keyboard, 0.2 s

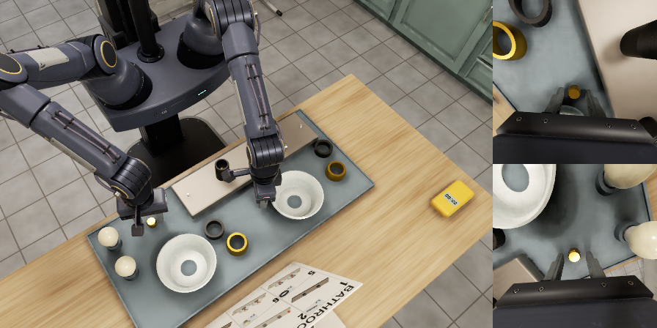R -236 970 411, 0 100 0, -98 0 -21, 42. L 51 970 481, 0 100 0, -14 0 99, 42. Base. Camera 1006, 1 86 51, 100 -1 0

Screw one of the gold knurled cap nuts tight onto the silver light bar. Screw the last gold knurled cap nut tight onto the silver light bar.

R> d1 f6 L> f6
